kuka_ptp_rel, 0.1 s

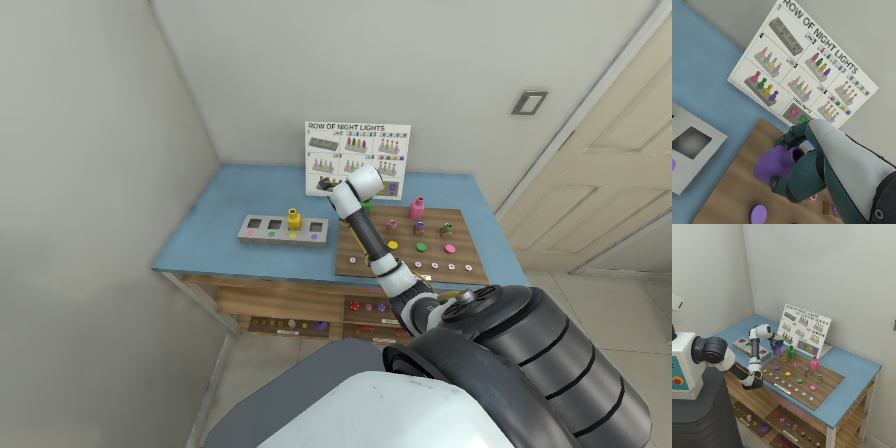R joints 16 19 107 -2 -92 36, 484 -382 138, 1 0 -100, 80 -59 0, 38, tips 15 21 124, 24 73 125, 6 73 125, -10 42 56, -22 42 51. Torso joints 440. Base. Head -32 49. Camera 58 -46 680, 56 -34 -76, -52 -85 0

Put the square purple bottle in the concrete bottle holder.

PTP_REL {A1 1.93, A2 -4.23, A3 -2.59, A4 -4.07, A5 0.91, A6 -1.06}
GRIP(22.9)
